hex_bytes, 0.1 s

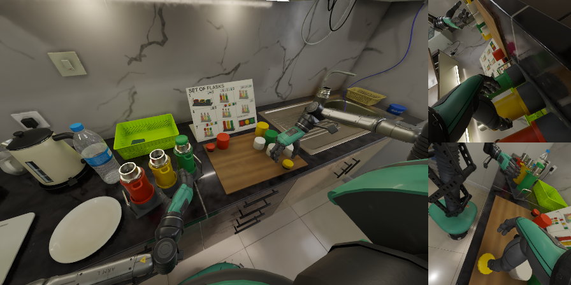R 317 467 424, 7 98 -17, -98 4 -18, 68, tips 15 5 125, 24 88 126, 6 88 125, -10 40 66, -21 40 59. L -144 450 279, -63 17 76, -77 0 -64, 75, tips 15 -1 125, 21 -92 125, 4 -92 126, -12 -93 122, -27 -93 108. Base. Head -23 40. Camera 550, 1 67 74, 100 -1 0

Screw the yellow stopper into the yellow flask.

80076881D7EE7467814A3800800800800800800800800800800800800800800800800800800800800800377800800800800800800800800800800800800800800800800800800800800
